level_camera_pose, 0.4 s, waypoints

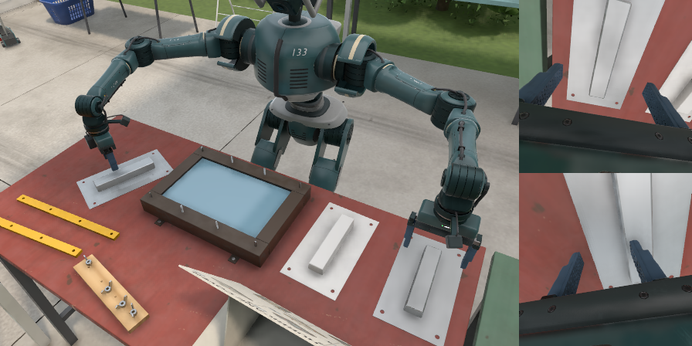R -527 792 983, 0 100 0, 56 0 -83, 65. L 352 719 530, 0 100 -1, -86 0 51, 110. Base. Camera 842, -3 66 75, 100 5 0
R368698496500600500556500417065 L588680383500600499414500551110 B500500500

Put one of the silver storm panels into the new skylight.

R379698489500600500557500418064
